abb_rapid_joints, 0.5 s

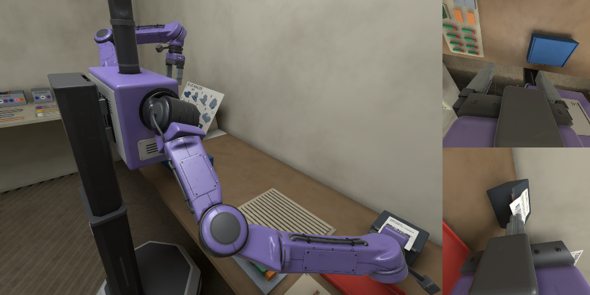R joints 158 126 34 69 -55 -46 -144, 474 -710 86, 91 -1 -42, 42 0 91, 0. L joints 170 63 40 124 -1 -126 93, 327 265 362, -14 0 -99, 0 -100 0, 91. Torso joints 757. Base. Camera -168 -711 563, 57 68 -46, 78 -62 5
T_ROB_R: MoveAbsJ [158.4,125.8,33.7,69.1,-55.1,-46.1,-144.3], vmax, fine, tool0;
T_ROB_R: g_MoveTo 0.0;
T_ROB_L: MoveAbsJ [169.7,62.5,40.0,123.8,-1.4,-126.2,93.5], vmax, fine, tool0;
T_ROB_L: g_MoveTo 91.4;
Set_torso [757.3];
Set_base [0.0,0.0,0.0];

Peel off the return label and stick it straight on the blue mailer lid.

T_ROB_R: MoveAbsJ [159.1,125.1,33.0,68.5,-54.9,-46.3,-143.7], vmax, fine, tool0;
T_ROB_R: g_MoveTo 0.3;
T_ROB_L: MoveAbsJ [169.4,62.2,40.1,123.6,-1.4,-126.0,93.3], vmax, fine, tool0;
Set_base [0.1,0.0,0.1];
